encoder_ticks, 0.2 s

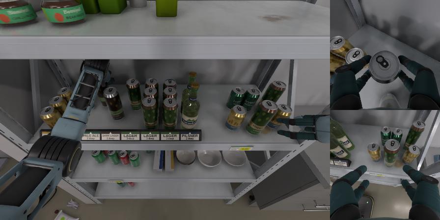R joints -7 35 44 137 60 -99 87, 417 -403 207, 70 10 -71, 14 -99 0, 75, tips 19 -46 131, 19 46 131, -19 46 131, -19 -45 131. L joints 56 10 -17 62 -7 -82 130, 725 313 155, 58 37 -73, 55 -84 0, 54, tips 19 34 130, 19 -36 131, -19 -36 131, -19 35 131. Torso joints 934. Base. Head 0 45. Camera 137 -1 556, 70 0 -71, 0 -100 0
1970,2446,2552,3607,2729,924,3036,75,19,-46,131,19,46,131,-19,46,131,-19,-45,131,2684,2164,1853,2759,1967,1119,3525,54,19,34,130,19,-36,131,-19,-36,131,-19,35,131,934,0,0,2048,2048,2561

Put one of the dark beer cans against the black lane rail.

1969,2444,2554,3608,2728,924,3035,75,19,-46,131,19,45,131,-19,46,131,-19,-45,131,2632,2220,1880,2849,2077,1146,3388,39,19,16,126,19,-8,123,-19,-7,123,-19,6,123,934,0,0,2048,2048,2560
